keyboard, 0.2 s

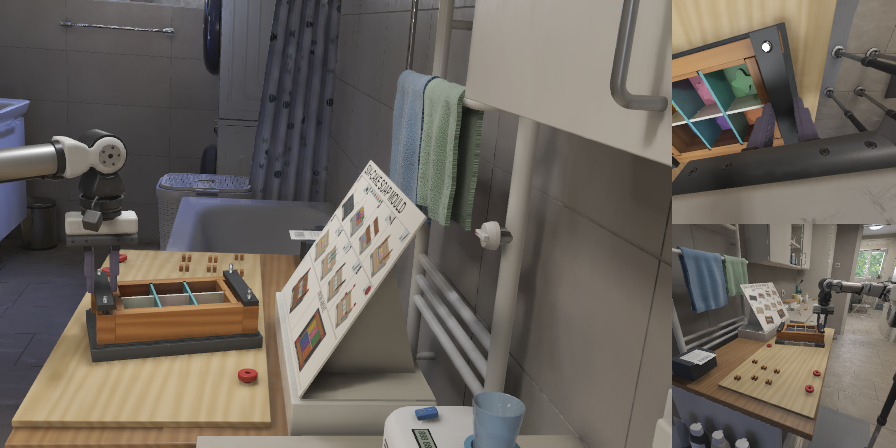R -361 440 1196, 0 100 0, -94 0 -35, 25. Camera 552, 2 25 97, 100 -7 0

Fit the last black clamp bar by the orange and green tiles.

> f6 x25
